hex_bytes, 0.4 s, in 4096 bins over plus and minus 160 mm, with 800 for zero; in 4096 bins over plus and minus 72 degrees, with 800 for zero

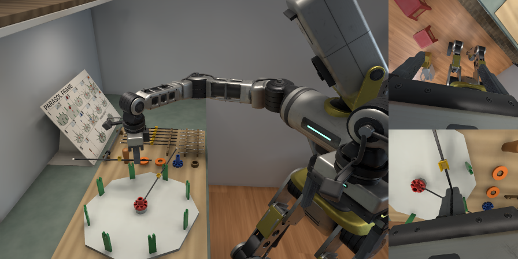R -177 558 717, -1 100 -1, -22 1 97, 2. L 258 379 315, 0 100 0, -43 0 90, 110. Base. Camera 701, 2 52 86, 100 -3 0

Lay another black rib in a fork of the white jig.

A7936287E7F8865746FF6800800800800800800000800800800
